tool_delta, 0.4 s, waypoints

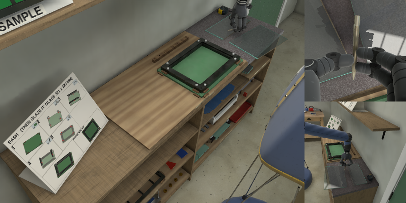R 531 1060 1642, 0 100 0, 33 0 -95, 2, tips 0 -14 159, 15 11 161, -15 11 160. Base. Camera 1124, 0 73 69, 100 0 0

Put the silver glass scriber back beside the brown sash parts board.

R451523501496496561498t500508495i500493496m500495497 B500500500
